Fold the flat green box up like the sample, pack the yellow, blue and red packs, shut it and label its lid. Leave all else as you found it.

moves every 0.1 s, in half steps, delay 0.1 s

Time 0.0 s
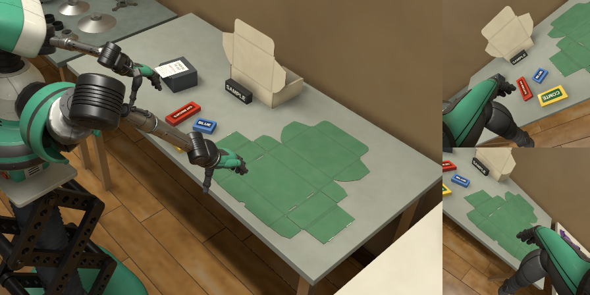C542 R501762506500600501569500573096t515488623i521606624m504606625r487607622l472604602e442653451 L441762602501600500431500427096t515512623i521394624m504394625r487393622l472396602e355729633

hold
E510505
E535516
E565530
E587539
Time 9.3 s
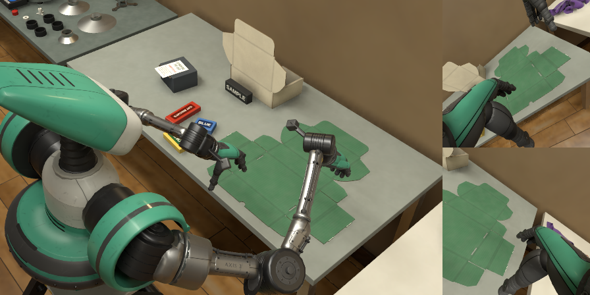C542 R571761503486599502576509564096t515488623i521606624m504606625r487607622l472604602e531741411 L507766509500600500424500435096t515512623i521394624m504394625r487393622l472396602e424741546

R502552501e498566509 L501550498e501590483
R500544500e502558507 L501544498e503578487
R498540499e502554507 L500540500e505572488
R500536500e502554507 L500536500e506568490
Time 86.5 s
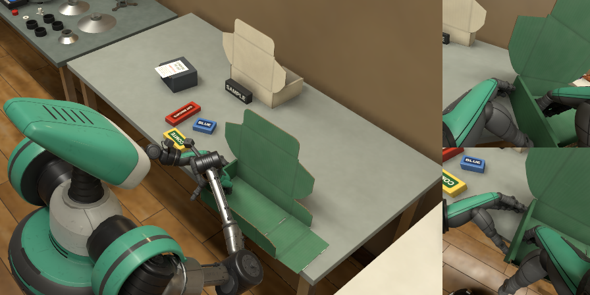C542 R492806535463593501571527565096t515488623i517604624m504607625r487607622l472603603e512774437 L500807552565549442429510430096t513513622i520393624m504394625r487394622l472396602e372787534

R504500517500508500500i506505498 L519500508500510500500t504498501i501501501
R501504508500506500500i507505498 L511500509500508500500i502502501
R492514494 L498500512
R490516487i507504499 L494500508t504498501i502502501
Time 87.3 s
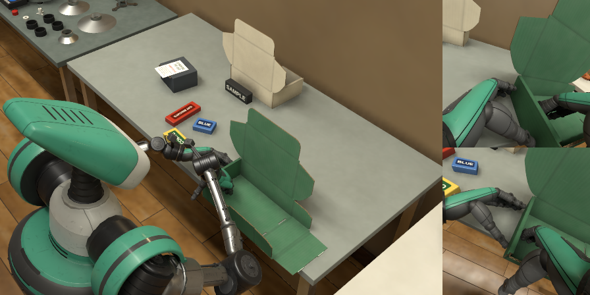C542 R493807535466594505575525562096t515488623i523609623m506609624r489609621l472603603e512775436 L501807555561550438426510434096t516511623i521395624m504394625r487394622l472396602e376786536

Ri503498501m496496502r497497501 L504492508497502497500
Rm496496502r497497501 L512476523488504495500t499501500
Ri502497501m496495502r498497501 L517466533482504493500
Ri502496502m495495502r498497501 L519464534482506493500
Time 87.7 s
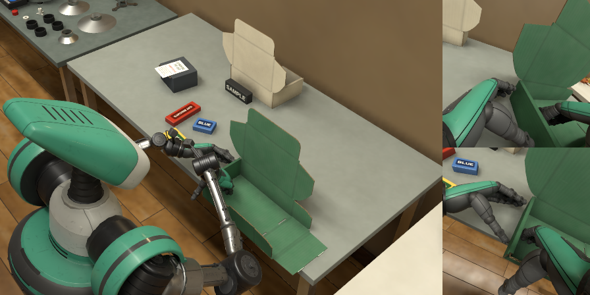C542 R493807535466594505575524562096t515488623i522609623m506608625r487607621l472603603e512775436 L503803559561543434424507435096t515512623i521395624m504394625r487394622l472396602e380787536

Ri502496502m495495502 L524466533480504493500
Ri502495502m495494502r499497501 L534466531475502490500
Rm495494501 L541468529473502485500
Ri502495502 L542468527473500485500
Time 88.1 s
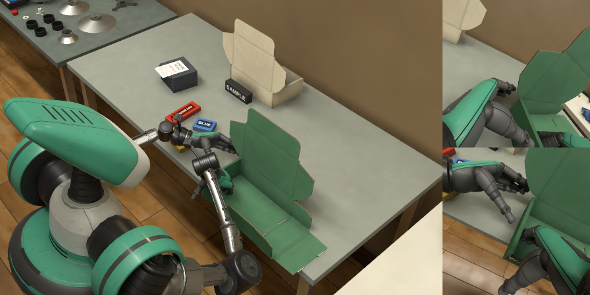C542 R493807535466594505575524562096t515488623i522607624m505607626r486606622l472603603e512775436 L509795565562525426423502436096t515512623i521395624m504394625r487394622l472396602e392787538

L542474509479500491500
Rr500499501 L542488478
Ri501496501 L543498455
L543498448
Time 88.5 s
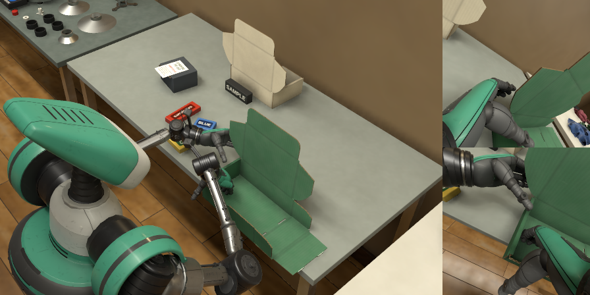C542 R493807535466594505575524562096t515488623i522605624m503605625r487606622l472603603e512775436 L519791562563516424423500437096t515512623i521395624m504394625r487394622l472396602e400787536

Rm498498501r500499500 L533512460500498500500
Ri501498501r500499500 L517534480
Rm499498501 L504546495
L500536500e505504494
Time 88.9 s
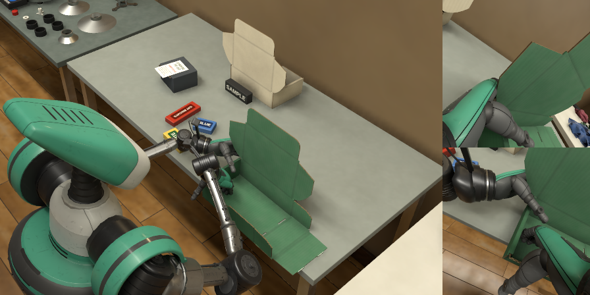C542 R493807535466594504575524562096t515488623i522604625m502605625r487606622l472603603e512775436 L523797556563516424423500436096t515512623i521395624m504394625r487394622l472396602e403790532

Ri501499501m500499501r501500500 L500526503
L499526502500500500500
Ri501500500 L500526500t493499500
Ri500501500 Lt492499500
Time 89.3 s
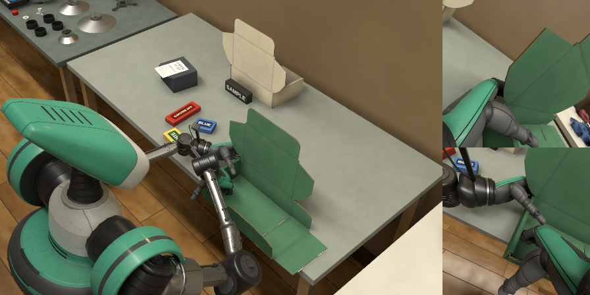C542 R493807535466594504575524562096t515488623i522603625m503606625r488606622l472603603e512775436 L523799556563515424423499436096t525513623i521395624m504394625r487394622l472396602e404789532

Ri500502499m500498501 Lt490500500
Ri500502499r499501500 Lt488500500
Ri500502499 L499516502t486499500
L497518500t484500499
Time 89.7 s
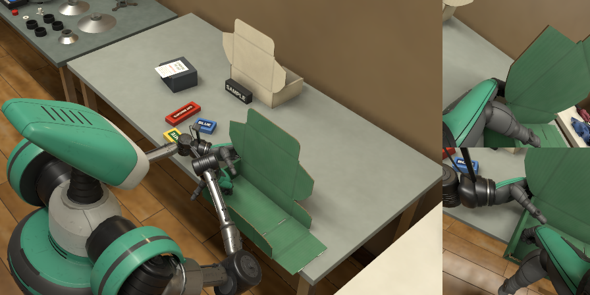C542 R493807535466594504575524562096t515488623i521605624m503607625r488606622l472603603e512775436 L523800556563516424423499436096t526512623i521395624m504394625r487394622l472396602e404789533

Ri500502500 L498524499t482500499
Rm501498502 L498526499t481500499
L497524500t480501498
Rm501497502 Lt479500498
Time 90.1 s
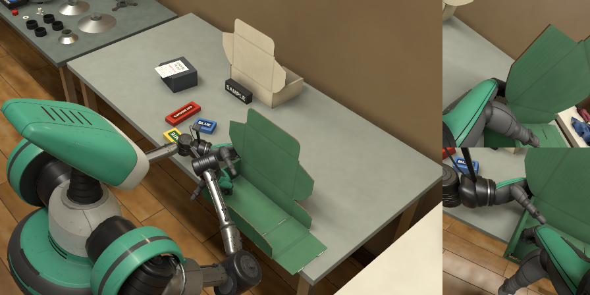C542 R492806534466594504575524562096t515488623i521606624m503607625r487607622l472603603e512775436 L523800556563516424423498436096t525512623i521395624m504394625r487394622l472396602e404789533

Lt478500498
Ri500499500
L497516500
L497500500t482500498
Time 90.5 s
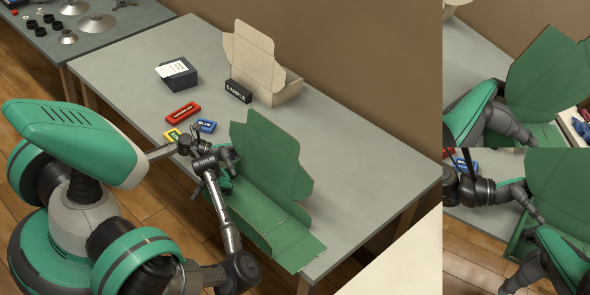C542 R493806534466594505575524562096t515488623i521605624m504607625r487607622l472603603e512775436 L523800556563517424423498436096t521512623i521395624m504394625r487394622l472396602e404789533

Rm501497501 L497486500
Rm501497501 L496474502499498494500
L492462506499498494500t492502498
Rr500501499 L488452514t501501500
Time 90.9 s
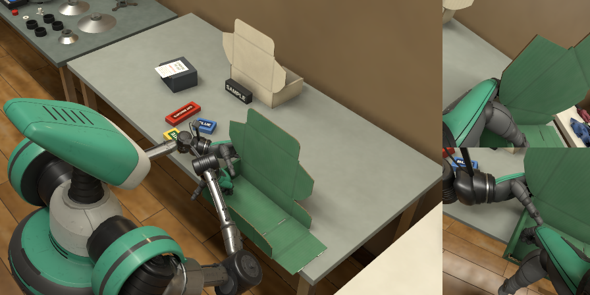C542 R493807535466594504575524561096t515488623i521605624m504605625r487606622l472603603e512775436 L523794556564516425424499435096t505512621i521395624m504394625r487394622l472396602e401789534

R497506497 L483462520501500498500t508500502
R501488493m501498501e510490498 L475482526503500503500t510500502
R509464486496498505500m501498501 L461496538505500507500t508500501
R519438480499498502500m500501499 L446496549508502509500
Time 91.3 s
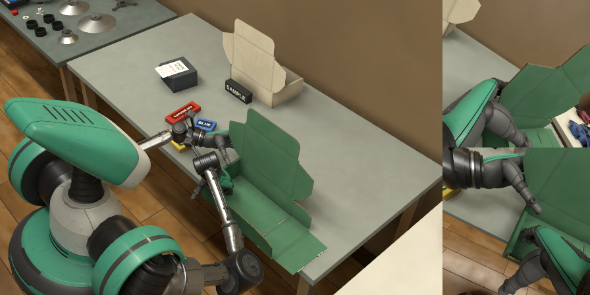C542 R493803533464593503574527561096t515488623i521605624m505604626r487607621l472603603e514773436 L517789563564519425424499435096t513513623i521395624m504394625r487394622l472396602e397787538

R529424472m499502499 L437494551510502513500e455470533
R535420464503498500500m499502499r500500501 L433492546512502517500
R541426456504500501500 L439486530515504520500
R548440449507504504500 L448482506518506523500
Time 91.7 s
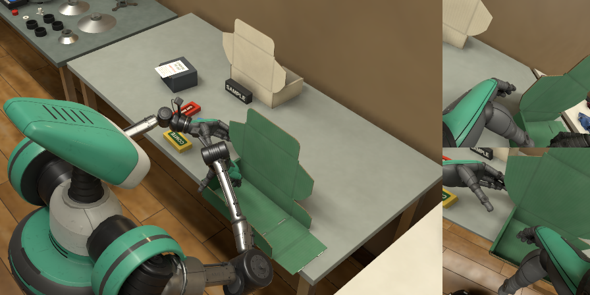C542 R501787526465593505574525563096t515488623i521605624m504606625r487608622l472603603e519768431 L503787572559533427423495436096t515513623i521395624m504394625r487394622l472396602e386780545

R554456438511506506500r500499500 L457476480519508527500
R557474428514506509500 L462472461521510528500
R561486421518508510500e517510389 L467468452521512528500
R562494416518510513500e507506379 L473470449521512528500
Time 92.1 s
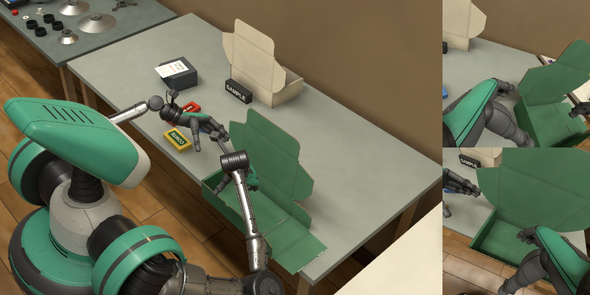C542 R513780511460590517576522561096t515488623i521605624m504606625r487607622l472603603e524770412 L494782565546555430421489440096t515513623i521395624m504394625r487394622l472396602e377770550

R562498416520510514500 L482474446523512529500
R562498416520508514500 L496480442523512529500
R557504412521508512500 L514490436521514528500
R549512410521510512500 L532496430522514526500
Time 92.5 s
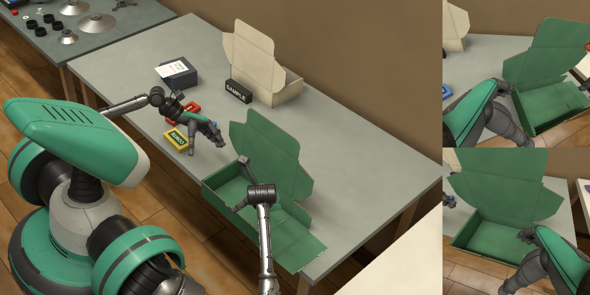C542 R526779493454582533578520559096t515488623i521605624m504606625r487607622l472603603e521769384 L492779553526573437419481445096t515513623i521395624m504394625r487394622l472396602e380764554

R534518419521510509500e463460373 L538500435522512524500
R517520436518506507500e468446395 L533500447516510518500
R508520450516504506500 L527502458513508513500
R506520453515504504500 L525504464511508512500
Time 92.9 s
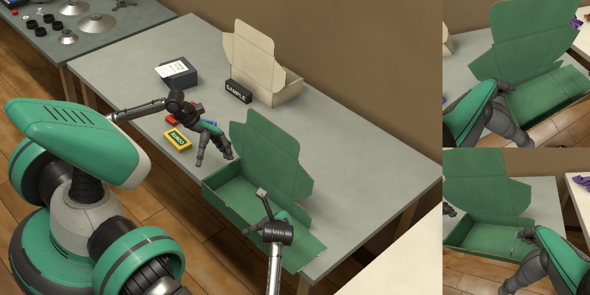C542 R531782479451574547580516558096t515488623i521605624m504606625r487607622l472603603e514758360 L499779541510584446418476448096t515513623i521395624m504394625r487394622l472396602e394763556

R500522456515504504500e465456442 L525506464511508512500
R495524459515502504500e451506459 L526506462511508512500
R494528461515502504500e435550469 L524506462511506512500
R495528459515504504500 L524506465511506512500
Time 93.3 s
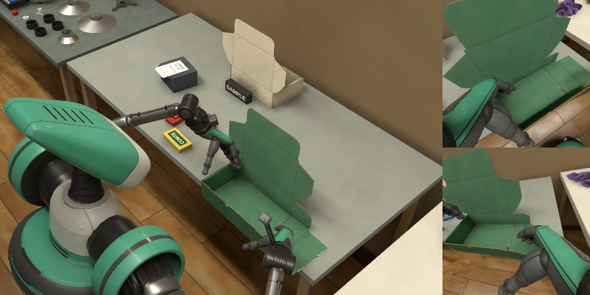C542 R530787470450567556581512558096t515488623i521605624m504606625r487607622l472603603e503758350 L504781533499588453418472450096t515513623i521395624m504394625r487394622l472396602e405762555

R489532457516502503500e416562479 L525516461513508513500
R478542458520500501500e396568484 L534532450516508516500
R471550460523500501500 L538550445517508517500
R471544473520498498500 L534562450516508516500
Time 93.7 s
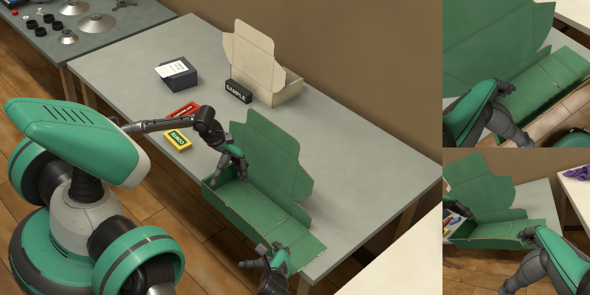C542 R526795462450557566581504558096t515488623i521605624m504606625r487607622l472603603e482771346 L511788524486592463418468452096t515513623i521395624m504394625r487394622l472396602e419762550

R476530485514498499500 L526564462513506513500
R487514497 L519552474509504508500
L511542483505504504500
L505538491502502501500
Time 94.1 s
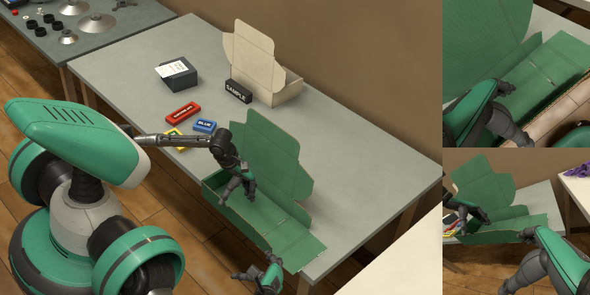C542 R523799460450553569581500559096t515488623i521605624m504606625r487607622l472603603e475774346 L515800517478593470419465453096t515513623i521395624m504394625r487394622l472396602e426764545

L503538497
R498500499 L500540500
L497532500
L499516502
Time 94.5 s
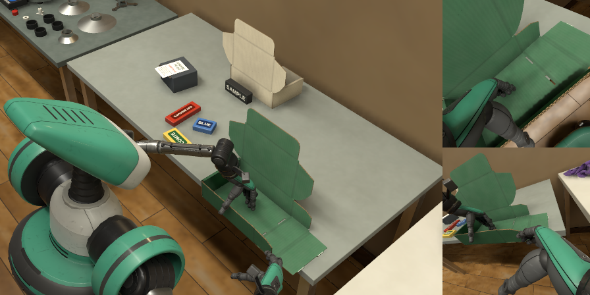C542 R523799460450553569581500559096t515488623i521605624m504606625r487607622l472603603e475774346 L516807517478593471418466453096t515513623i521395624m504396625r487394622l472396602e425767544

Lt500499500m500498500
Lm500497501r500499499
Lt501499501m500496501
hold
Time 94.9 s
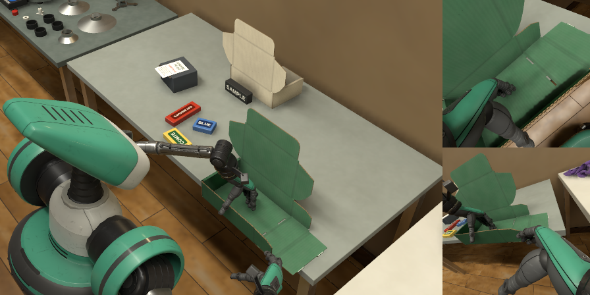C542 R523799460450553569581500559096t515488623i521605624m504606625r487607622l472603603e475774346 L516807517479594471418468453096t515513623i521395624m504397625r487393622l472396602e425767544

Lt502498501m500495500
R496504507504498498500 L497514497t501499500m499494500
R488508514511496499500 L497516497m499493500
R481514520518494500500 Lt500499500
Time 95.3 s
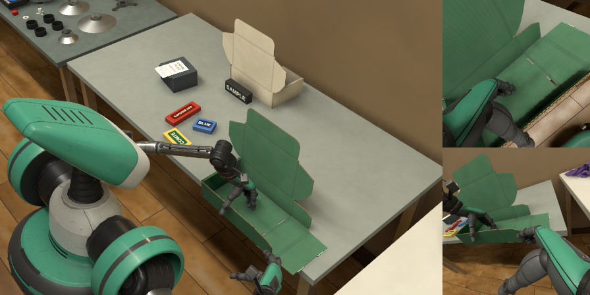C542 R522800461449551570580497560096t515488623i521605624m504606625r487607622l472603603e473776347 L516807517480594472418468452096t516511623i521395624m504397625r487393621l472396602e425767544

R474520528523492501500 Lm500492500
R472522531525492498500 L497516500t499501500
R473524529528492495500 Lm500491500
R483522520526494493500 Lm500490500
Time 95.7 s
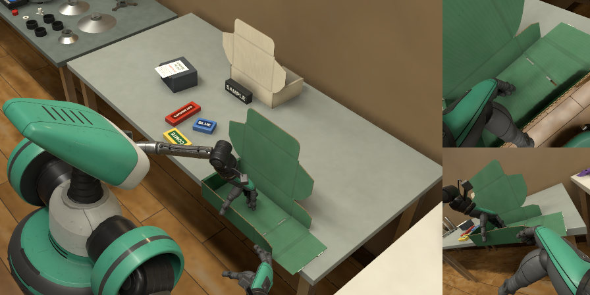C542 R516804467446538575576484563096t515488623i521605624m504606625r487607622l472603603e465786356 L516807517480594472418468452096t515513623i521395624m504397625r487393621l472396602e425767544

R495520509520496491500
R507518498515498489500 Lt501499500m500489499
R515514494509498489500
R535508508506500489500 Lm500488498
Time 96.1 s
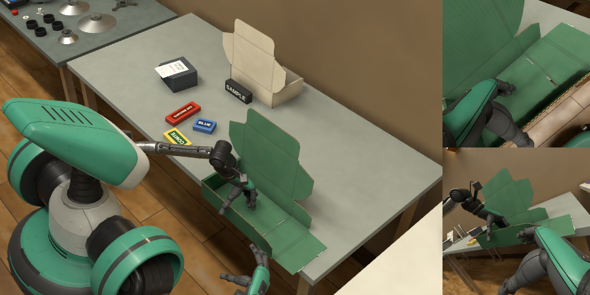C542 R516807467447532578573470562096t515488623i521605624m504606625r487607622l472603603e460792363 L516807517480594472418469452096t515512623i521395624m504396626r487393621l472396602e425767544

R555506530506500492500
R556504552 Lm500487498
R542502566498500499500
R524494565484504500500 Lm500486498
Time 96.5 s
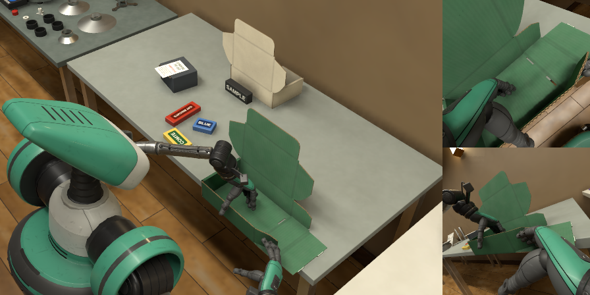C542 R526808477448532579571466561096t515488623i521605624m504605625r487606622l472603603e470797372 L516807517480594472418468452096t515512623i521395624m504396625r487393621l472396602e425767544

R514484558470506501500e572472479
R497480544469506503500e572460464
R482482534475506502500i500502500 Lm500485498
R472484531479504501500
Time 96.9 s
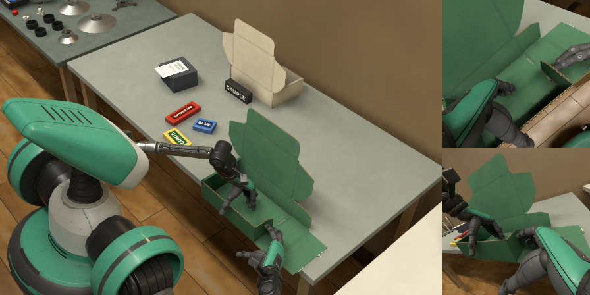C542 R526805487450547573574480564096t515488623i521606624m504606625r487606622l472603603e484790367 L516807517480594472418468452096t515512623i521395624m504396625r487393621l472396602e425767544

R469482531479504501500
R449480533473502504500 Lm500484497
R431478536466502506500
R480478515465502510500
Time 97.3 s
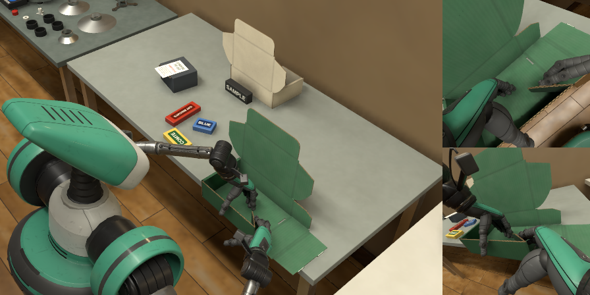C542 R514801493450559563576494565096t515488623i521607624m504606625r487606622l472603603e489789369 L516807517480594472418468452096t515512623i521395624m504395626r487393621l472396602e425767544

R553480487469502516500i501498500 Lm501483497
R592482462474500522500e562470510
R598482448479500522500i500499500 Lm500483497
R583486463485500518500
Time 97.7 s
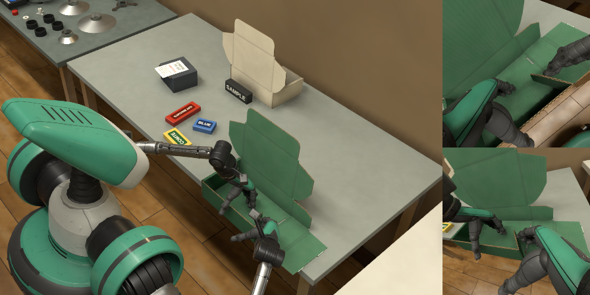C542 R528797486442563551575518563096t515488623i522605624m504606625r487606622l472603603e501784372 L516807517480594472418468452096t515512623i521395624m504395626r487393621l472396602e425767544

R570490488488500514500 Lm500482496
R561494504491500511500
R557494506490500509500 Lm500482496
R539496504
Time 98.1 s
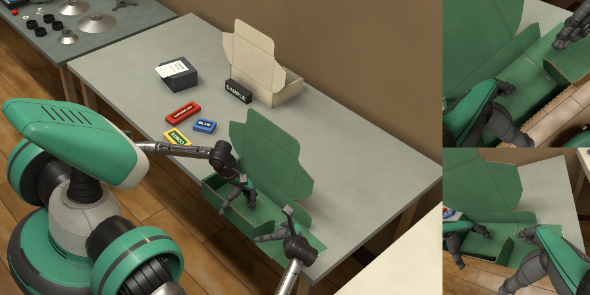C542 R541794484436561546573529562096t515488623i521606624m504606625r487606622l472603603e509781378 L515807517480594472418468452096t515512623i521395624m504395626r487393621l472396602e425767544

R517500501497500503500
Lm500481496
hold
Lm501481495
hold
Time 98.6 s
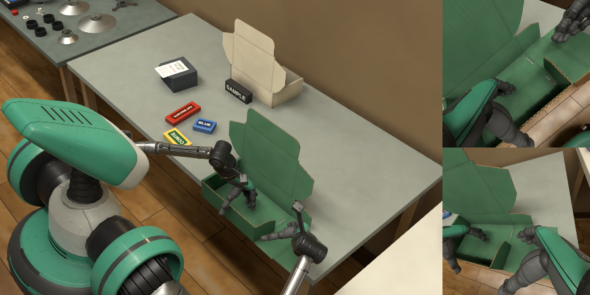C542 R543794484435561546573531561096t515488623i521606624m504606625r487606622l472603603e510780379 L515807517480594472418468452096t515512623i521395624m504395626r487393621l472396602e425767544

R505502504
R506504505 Lm500483496
R505504504500500500500
hold
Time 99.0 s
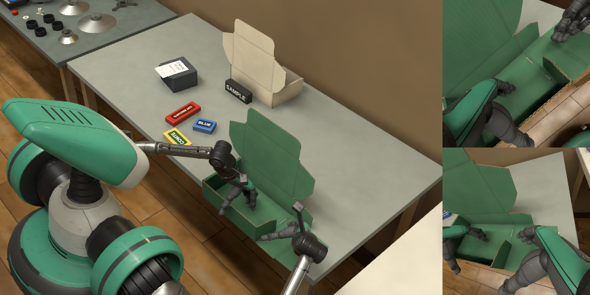C542 R543794485435561546573531561096t515488623i521606624m504606625r487606622l472603603e510780380 L515807517480594472418468452096t515512623i521395624m504392625r487393621l472396602e425767544

hold
hold
Lm500484497
hold
hold
Lm500485497
hold
hold
hold
hold
hold
Lm500486497
hold
hold
hold
hold
hold
Lm500487497
hold
hold
Lm499487498
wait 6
Lm500488498
hold
hold
hold
Lm500488499
hold
hold
hold
R541506510496500505500
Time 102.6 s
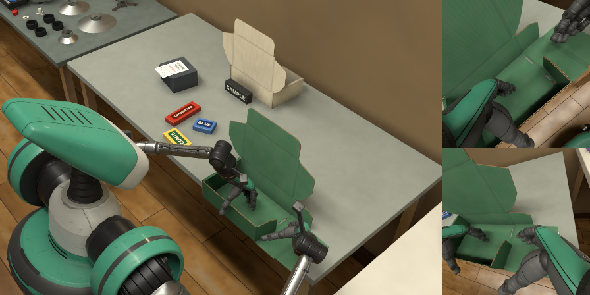C542 R543794485436561546573531561096t515488623i521606624m504606625r487606622l472603603e510780379 L516807517480594472418469452096t515512623i521395624m504393626r487393621l472396602e425767544

R581512518492498509500
R599512522491498511500
R595514527490500509500
R582512542493500505500 Lm499488497
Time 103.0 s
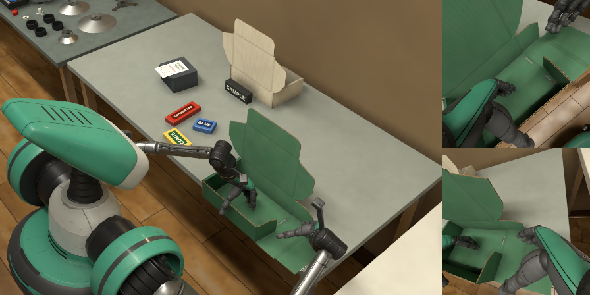C542 R559796488431559542570539561096t515488623i521605624m504606625r487606622l472603603e519776395 L516807517481594472418469452096t515512623i521395624m504394626r487393621l472396602e425767544

R564512561
R511508574496500502500
R459502575495502503500
R444500536493502505500
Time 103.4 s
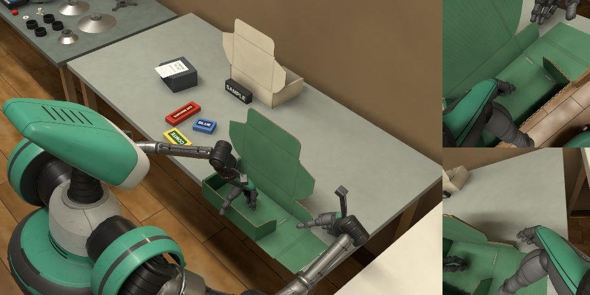C542 R566797501429558539568543560096t515488623i521605624m504606625r487606622l472603603e522773410 L516807517480594472418469452096t515512623i521395624m504394625r487393621l472396602e425767544

R448498493495502506500
R442500470
R428502468
R423500486500498500500
